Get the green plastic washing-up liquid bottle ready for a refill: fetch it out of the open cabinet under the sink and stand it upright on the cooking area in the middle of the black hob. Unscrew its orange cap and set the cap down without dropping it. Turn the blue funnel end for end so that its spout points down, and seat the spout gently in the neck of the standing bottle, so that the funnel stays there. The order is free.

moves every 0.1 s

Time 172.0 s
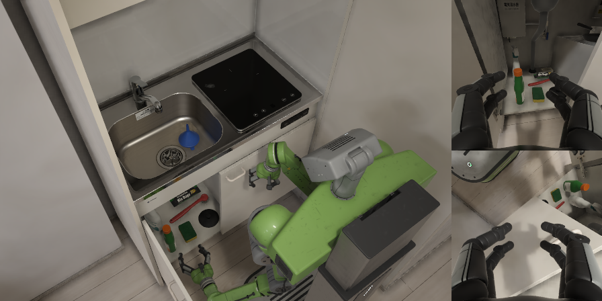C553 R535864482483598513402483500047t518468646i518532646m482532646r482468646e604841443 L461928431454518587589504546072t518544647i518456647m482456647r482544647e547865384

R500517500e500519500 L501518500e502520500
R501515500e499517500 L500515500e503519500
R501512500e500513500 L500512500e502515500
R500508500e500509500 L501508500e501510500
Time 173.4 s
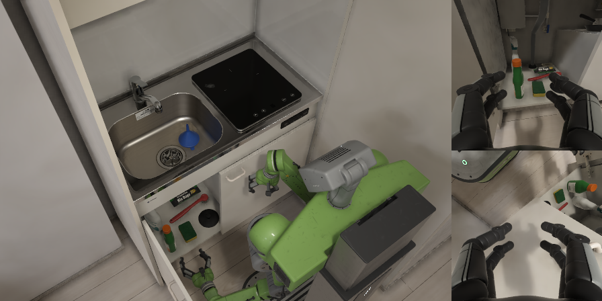C553 R535875482483598513402483500047t518468646i518532646m482532646r482468646e604852443 L461940431454519587589504546072t518544647i518456647m482456647r482544647e548878384

R500523500e501523500 L500523500e497520500
R500522500e500522500 L500521499e498520500
R501521500e500521500 L500520499e499520500
R501520500e500520500 L500520500e499520500
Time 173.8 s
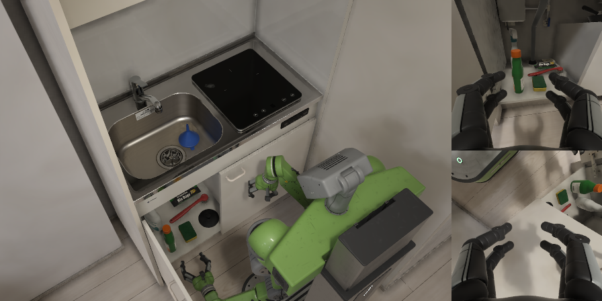C553 R535885482483598513402483500047t518468646i518532646m482532646r482468646e604862443 L461950431454518587589504546072t518544647i518456647m482456647r482544647e547887384

R500519499e500520500 L500519500e500520500
R500519499e500519500 L500519500e501520500
R500519500e500520500 L500519500e500520500
R501519500e500520500 L501519500e500520500
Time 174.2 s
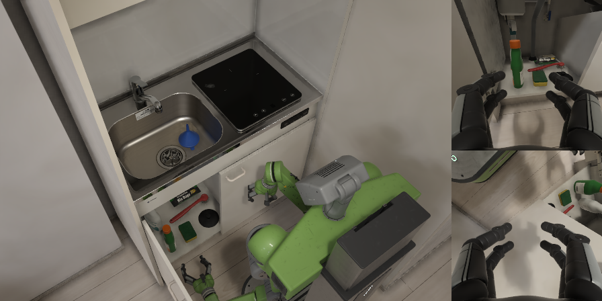C553 R535894482483598513402483500047t518468646i518532646m482532646r482468646e604871443 L461959431454518587589504546072t518544647i518456647m482456647r482544647e547896384

R501519500e500520500 L501519500e500520500
R500518500e500519500 L500518500e501520500
R500513500e499515500 L500513500e504519501
R500507499 L500506500e504512501
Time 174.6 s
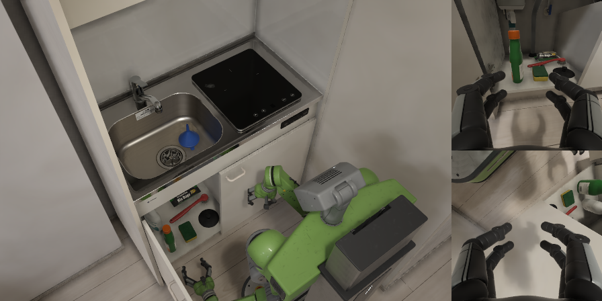C553 R535901482483598513402483500047t518468646i518532646m482532646r482468646e604879443 L461966431454519587589504546072t518544647i518456647m482456647r482544647e548904384

L500501500e501503500
hold
R501500500
hold
hold
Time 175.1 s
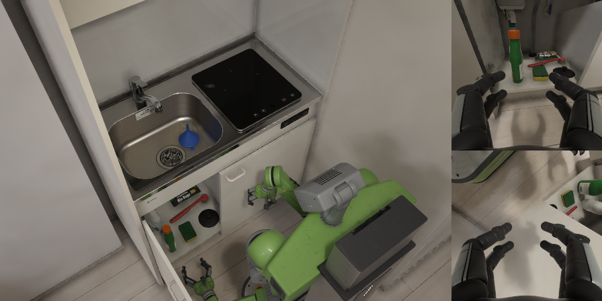C553 R535901482483598513402483500047t518468646i518532646m482532646r482468646e604879443 L461966431454518587589504546072t518544647i518456647m482456647r482544647e548905384

L498500503
L495499507t500498500i500501500m500501500r500498500
L488499514500499501500t500496500i500505500m500505500r500495500
L481499521500498501500t500499500i500501500m500501500r500499500
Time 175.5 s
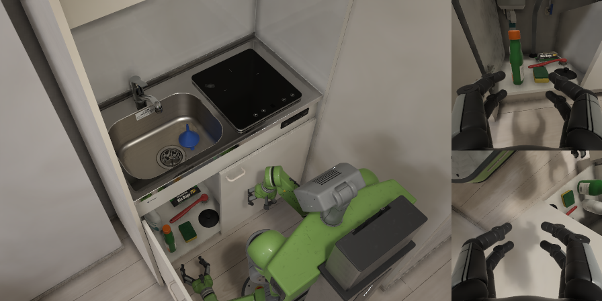C553 R535901482483598513402483500047t518468646i518532646m482532646r482468646e604879443 L458965435454518587589505546069t518542647i518457647m482457647r482542647e547905383

L474500528499497500500i500501500m500501500
L469501531499496499500t500501500i500499500
L469502529500497498500
L472503524500498497500
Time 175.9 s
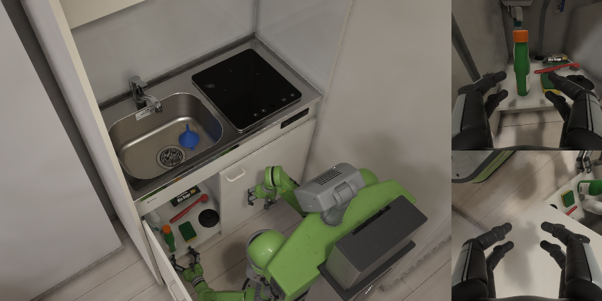C553 R535901482483598513402483500047t518468646i518532646m482532646r482468646e604879443 L446966447450519585587504550068t518542647i518458647m482458647r482542647e536907381

L479502517500498497500
L486500510500499497500
L493500505500500498500
hold
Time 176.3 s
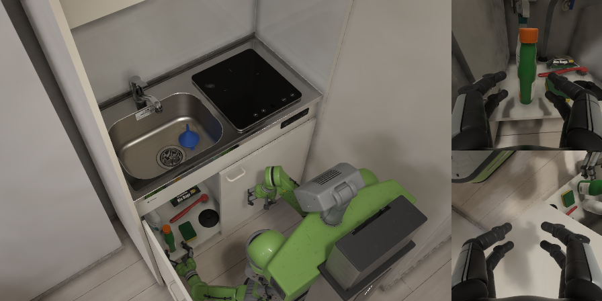C553 R535901482483598513402483500047t518468646i518532646m482532646r482468646e604879443 L439967452450521584586500551068t518542647i518458647m482458647r482542647e529907383

L500499500
hold
hold
L499500502
L496500505
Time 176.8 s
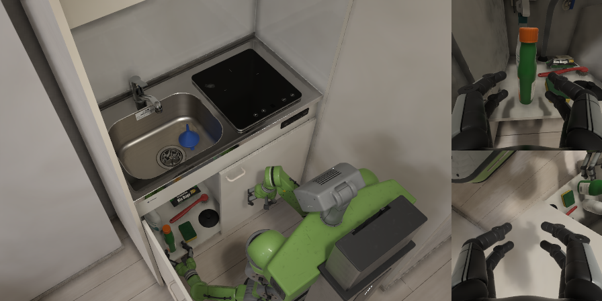C553 R535901482483598513402483500047t518468646i518532646m482532646r482468646e604879443 L439967453450521584586500551068t518542647i518458647m482458647r482542647e529907383

L493501511500501500500
L491503516
L487503520
L486503523500501500500
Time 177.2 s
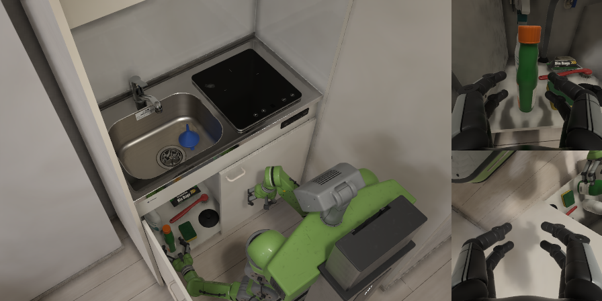C553 R535901482483598513402483500047t518468646i518532646m482532646r482468646e604879443 L434968459451521584586500551068t518542647i518458647m482458647r482542647e521907385

L487502522
L489501519
L491501516
L493500513
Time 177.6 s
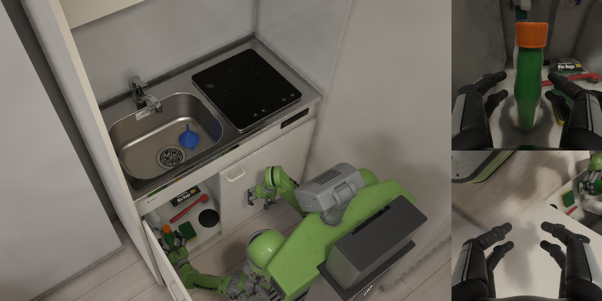C553 R535901482483598513402483500047t518468646i518532646m482532646r482468646e604879443 L429969468451521585587500550068t518542647i518458647m482458647r482542647e512906390

L495500509
L497500506
L499500503
hold
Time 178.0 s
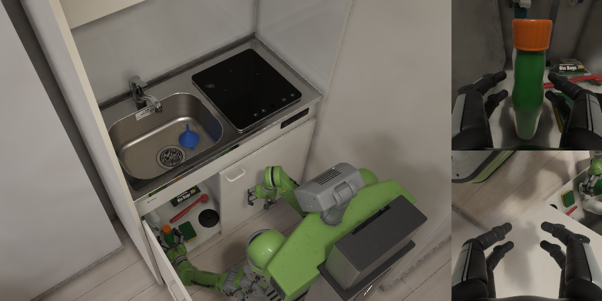C553 R535901482483598513402483500047t518468646i518532646m482532646r482468646e604879443 L427970471451521585587500550068t518542647i518458647m482458647r482542647e509905392

hold
Lt500498500i500502500m500502500r500498500
Lt500495500i500505500m500505500r500495500
hold
Lt500495500i500505500m500505500r500495500
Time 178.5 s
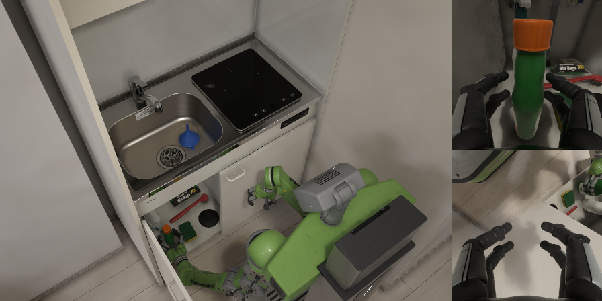C553 R535901482483598513402483500047t518468646i518532646m482532646r482468646e604879443 L427970471451521585587500550060t518538647i518462647m482462647r482538647e509905392

Lt500495500i500505500m500505500r500495500
Lt500495500i500505500m500505500r500495500
Lt500495500i500505500m500505500r500495500
Lt500495500i500505500m500505500r500500499
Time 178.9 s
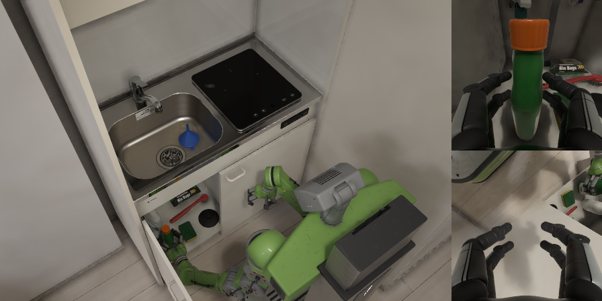C553 R535901482483598513402483500047t518468646i518532646m482532646r482468646e604879443 L427970471451521585587500550049t518532647i518468647m482468647r482534647e509905392

Lt500495500i500505500m500505500r500501500
Lt500495500i500506500m500506500
Lt500500499i500506500m500501500
Lt500501500i500506500
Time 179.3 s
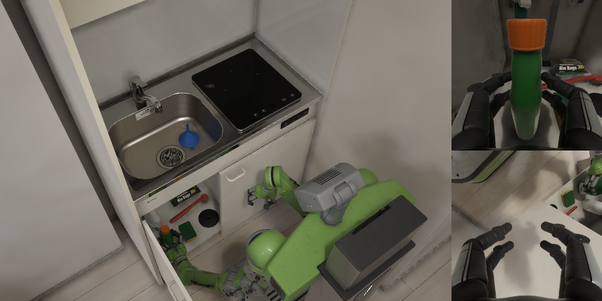C553 R535901482483598513402483500047t518468646i518532646m482532646r482468646e604879443 L427970471451521585587500550042t518531647i518473647m482470647r482535647e509905392

Lt500490498i500512497m500513497r500487498
Lt500477493i500526490m500529490r500471492
Lt500467487i500538481m500541481r500459483
L501498499t500467486i500539480m500541480r500460483
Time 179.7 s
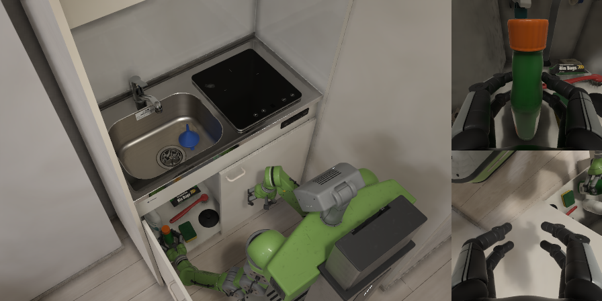C553 R535901482483598513402483500047t518468646i518532646m482532646r482468646e604879443 L427970471451521585587500550037t518528646i518475646m482473646r482531646e509905393

L501495498t500469487
L503491494
L506488489
L512486481501500500500
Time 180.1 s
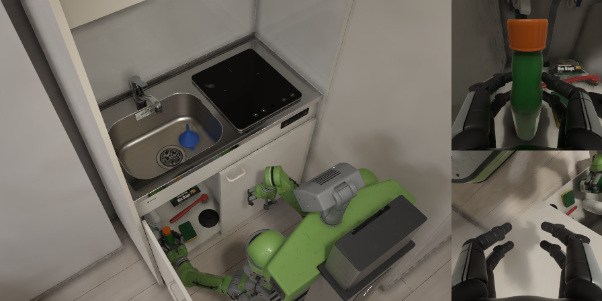C553 R535901482483598513402483500047t518468646i518532646m482532646r482468646e604879443 L429966467451521585587500550037t519528646i518475646m482473646r482531646e514906390

L516484474
L522484469502500500500
L526485466503500499500
L532485466504500499500
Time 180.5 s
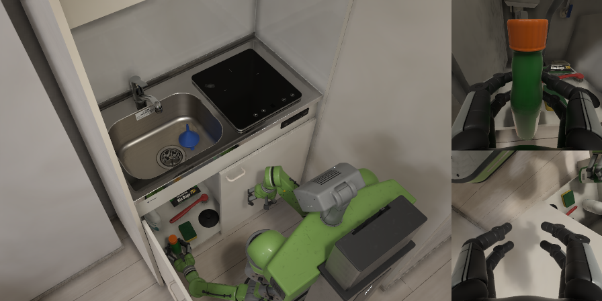C553 R535901482483598513402483500047t518468646i518532646m482532646r482468646e604879443 L440960453452520585587497550037t519528646i518476646m482473646r482531646e530907382

L535484467506500499500
L536482469507502499500
L537481471508504499500
L538480472507505499500
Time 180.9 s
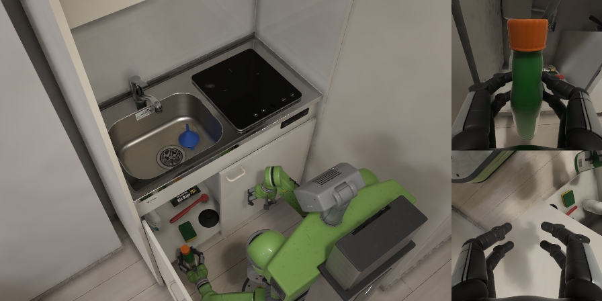C553 R535901482483598513402483500047t518468646i518532646m482532646r482468646e604879443 L456952440455513588588491546037t519528646i518476646m482473646r482531646e548904380

L539480473507506500500
L540482473506508501500
L540486472504509501500
L534490469503508502500
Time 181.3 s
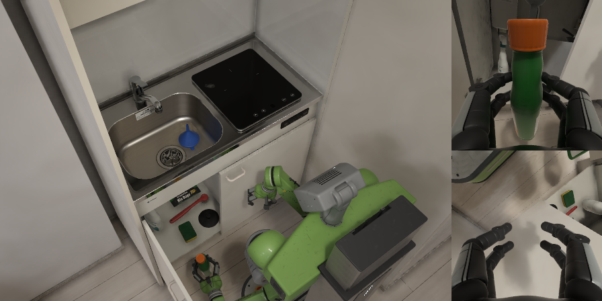C553 R535901482483598513402483500047t518468646i518532646m482532646r482468646e604879443 L472945429464508593592489537037t519528646i518476646m482473646r482531646e558900390

L526494465502506504500
L515497464502503506500
L505499467502500506500
L498499474501499505500
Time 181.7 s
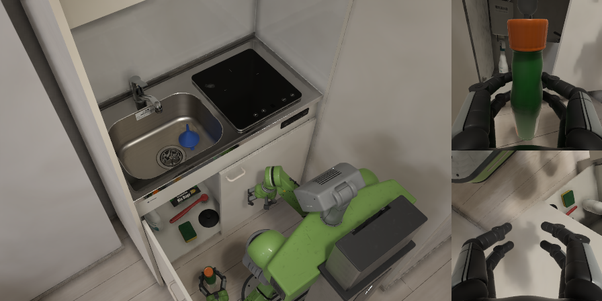C553 R535901482483598513402483500047t518468646i518532646m482532646r482468646e604879443 L480944413466504594594495534037t519528646i518476646m482473646r482531646e550901399

L496499483501499504500
L496498491
L498499497501500501500
hold
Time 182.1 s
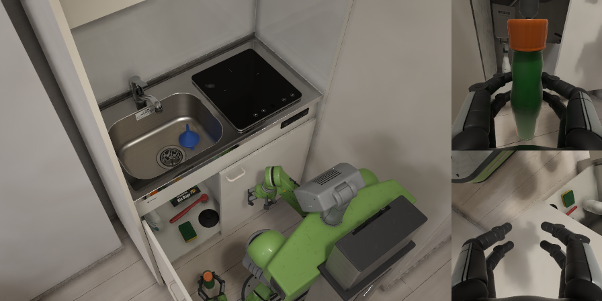C553 R535901482483598513402483500047t518468646i518532646m482532646r482468646e604879443 L479944410465502594594497535037t519528646i518476646m482473646r482531646e546901398

L500499500
hold
hold
R500499500 Le498495500
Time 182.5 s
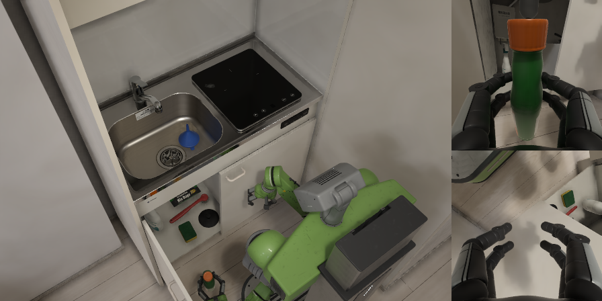C553 R535901482483598513402483500047t518468646i518532646m482532646r482468646e604879443 L479943410465502594594497535037t519528646i518476646m482473646r482531646e546901398

R500497500 L500497500
R500494500e500494500 L501493500e500492500
R501491500e501491499 L501490499e499488500
R501488500e501488499 L500488499e499486500
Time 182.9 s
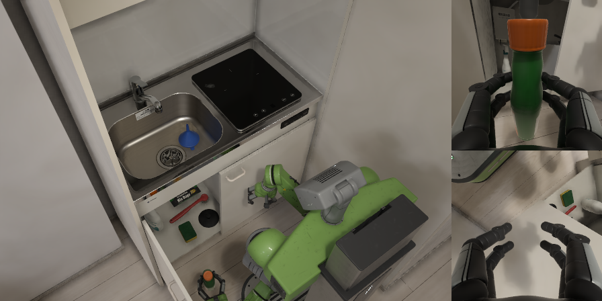C553 R535898482483598513402483500047t518468646i518532646m482532646r482468646e604877443 L479940410465502594594497535037t519528646i518476646m482473646r482531646e546898397

R500485499e500485500 L500485500e500485500
R500481499e500482500 L500481500e500481500
R500478500e500479500 L500478500e500478500
R501476500e500476500 L500476500e501476501
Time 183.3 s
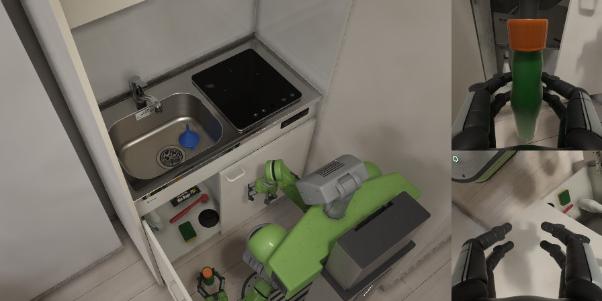C553 R535889482483598513402483500047t518468646i518532646m482532646r482468646e604869443 L479932410465502594594497535037t519528646i518476646m482473646r482531646e546890397

R501473500e500475500 L501473500e501475502
R501471500e499473500 L501471500e502475502
R500473500e500474500 L500473500e501476501
R500478499e500478500 L500477500e500478500
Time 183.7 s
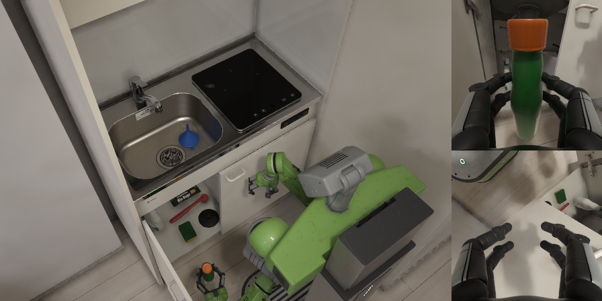C553 R535877482483598513402483500047t518468646i518532646m482532646r482468646e603857443 L479920410465502594594497535037t519528646i518476646m482473646r482531646e546879398

R500480499e500480500 L500479499e500479500
R500479500e500480500 L500479499e500479500
R501479500e500479500 L500478500e500479500
R501478500e500479500 L500478500e501479501
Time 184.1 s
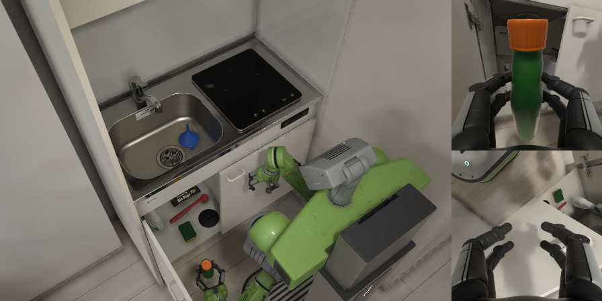C553 R535868482483598513402483500047t518468646i518532646m482532646r482468646e603848443 L479911410465502594594497535037t519528646i518476646m482473646r482531646e546870398

R501479499e500480500 L501479500e500479501
R500480499e500480500 L500480500e500479500
R500479500e500479500 L500479500e500479500
R501479500e500479500 L500479499e500479500
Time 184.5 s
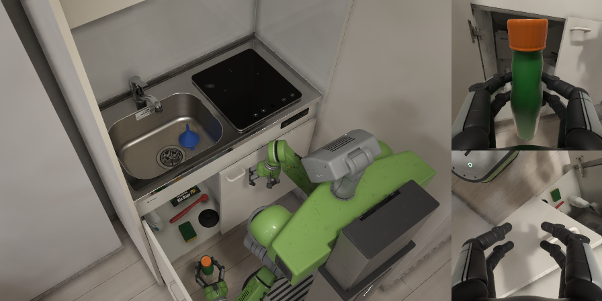C553 R535859482483598513402483500047t518468646i518532646m482532646r482468646e603839443 L479902410465502594594497535037t519528646i518476646m482473646r482531646e546861398

R501479500e500479500 L501478499e500479501
R500479499e500479500 L500478500e500479501
R500479499e500480500 L500479500e500479500
R501480500e500481500 L500480500e500480500
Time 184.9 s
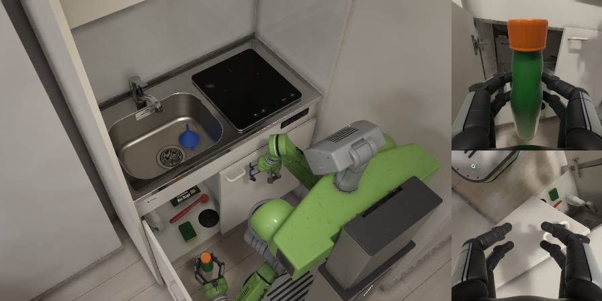C553 R535850482483598513402483500047t518468646i518532646m482532646r482468646e603830443 L479892410465502594594497535037t519528646i518476646m482473646r482531646e546852398

R501480500e500481500 L500480500e500480500
R501481500e500480500 L501480500e500480500
R500479500e500479500 L501478499e500479501
R500479499e500479500 L500479499e500479500
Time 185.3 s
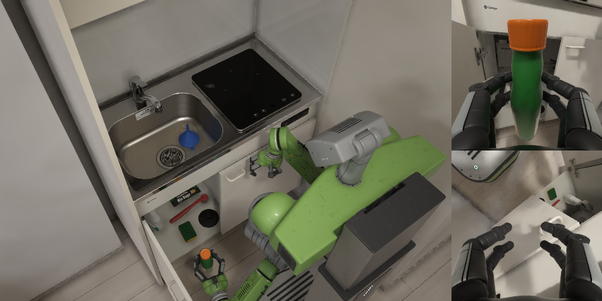C553 R535841482483598513402483500047t518468646i518532646m482532646r482468646e603821443 L479883410465502594594497535037t519528646i518476646m482473646r482531646e546843398

R500478499e500479500 L500478500e500479500
R501480500e500480500 L500479500e500480500
R501479500e500480500 L501479500e501480501
R501480500e500481500 L501480500e500480501
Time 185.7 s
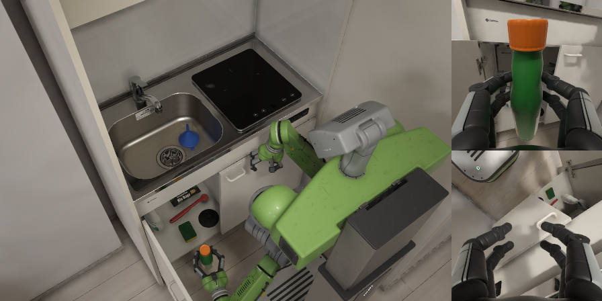C553 R535832482483598513402483500047t518468646i518532646m482532646r482468646e603812443 L479874410465502594594497535037t519528646i518476646m482473646r482531646e546834398

R500480499e500480500 L500480500e500480500
R500480499e500480500 L500479499e500480500
R501480500e500480500 L500479499e500480500
R501480500e500481500 L500480500e500480500
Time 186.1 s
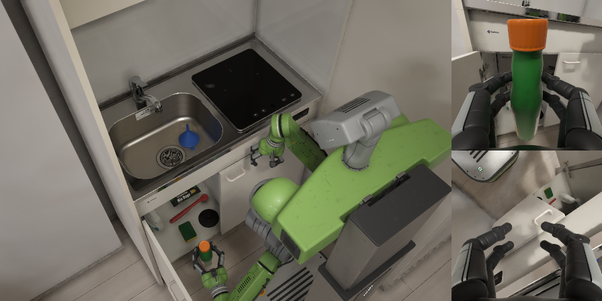C553 R535823482483598513402483500047t518468646i518532646m482532646r482468646e603803443 L479866410465502594594497535037t519528646i518476646m482473646r482531646e546825398

R501481500e500481500 L501481500e500480500
R500480499e500480500 L501480500e500480501
R501479499e500479500 L500479500e501480501
R501480500e500481500 L500480500e500480500
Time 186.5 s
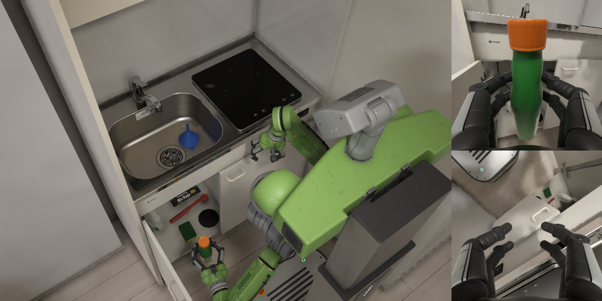C553 R535814482483598513402483500047t518468646i518532646m482532646r482468646e604794443 L479857410465502594594497535037t519528646i518476646m482473646r482531646e546817398

R501480500e500481500 L501479499e500480500
R500480500e500480500 L501480499e500480501
R500481499e500481500 L500481500e500481500
R501483499e500483500 L500483500e500482499
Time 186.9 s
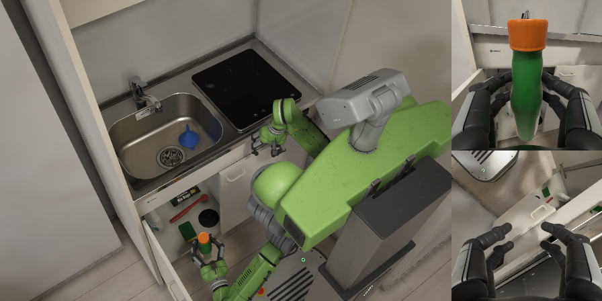C553 R535806482483598513402483500047t518468646i518532646m482532646r482468646e603786443 L479849410465502594594497535037t519528646i518476646m482473646r482531646e546808398

R501486500e501486499 L501486499e499483499
R501489500e501489499 L501489499e499486499
R500492500e500492500 L500492500e500491500
L500495500
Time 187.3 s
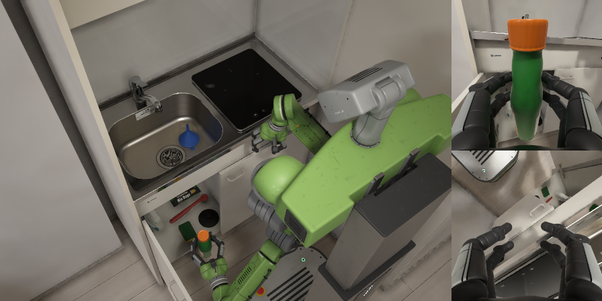C553 R535802482483598513402483500047t518468646i518532646m482532646r482468646e604781443 L479845410465501594594497535037t519528646i518476646m482473646r482531646e545802397

hold
R501499499
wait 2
R500499500
R497499503500502500500 L500497501
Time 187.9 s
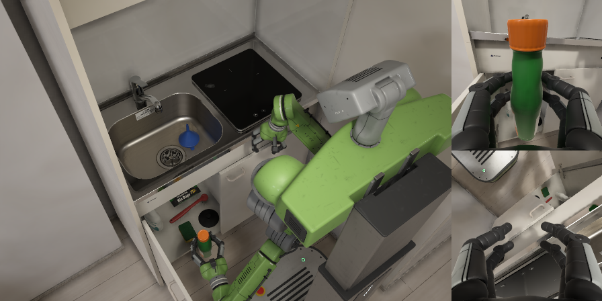C553 R535802482483598513402483500047t518468646i518532646m482532646r482468646e604781443 L479845410465502594594497535037t519528646i518476646m482473646r482531646e546802397

R492498508500504501500 L499495502500501501500
R484496515500508502500 L497490503499502501500
R476495521499511503500 L494486505499503501500
R470492526498514504500e469494519 L492481508499506501500
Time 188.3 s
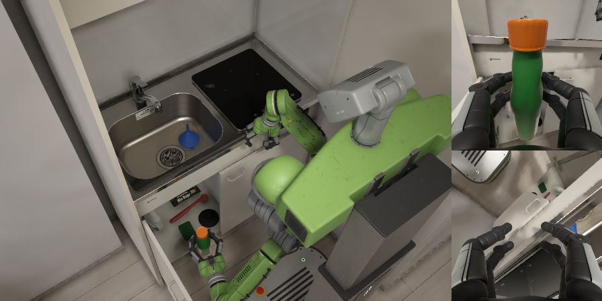C553 R528801488482597514403481511047t518468646i518532646m482532646r482468646e596781447 L477841411468502595595499532037t519528646i518476646m482473646r482531646e547801397

R466490530498516504500e467487521 L491477509498508501500e500497494
R463488531498517503500e465483523 L490472511498509500500e500499495
R462487530498517502500e462484525 L489467514498511498500e499499487
R463484529497517502500e461482526 L487462517497512498500e493497484
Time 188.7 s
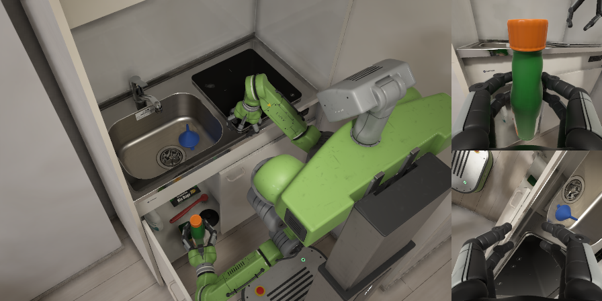C553 R511797501483598514409479536047t518468646i518532646m482532646r482468646e579773458 L473829417482506598598499518037t519528646i518476646m482473646r482531646e547800392

R464482528497517502500e462478526 L486459519496513498500e495499491
R467479526497516501500e480489514 L487456521496512499500e484496484
R471478524497514500500e466472524 L487455522496511499500e489496492
R475475523496514499500 L487455524496510500500
